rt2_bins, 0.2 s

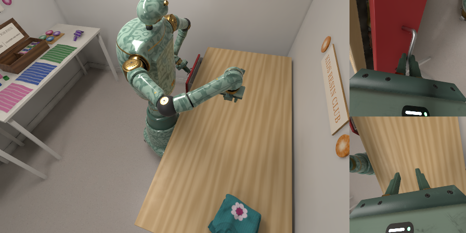R 548 -195 1156, 3 34 -94, 100 -8 1, 40. L 113 450 711, 70 0 -72, -72 -1 -70, 10. Base. Camera 562 -883 1894, -27 54 -80, 94 34 -8

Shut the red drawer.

0 128 128 128 128 128 128 161 142 128 128 128 128 128 255 128 128 128
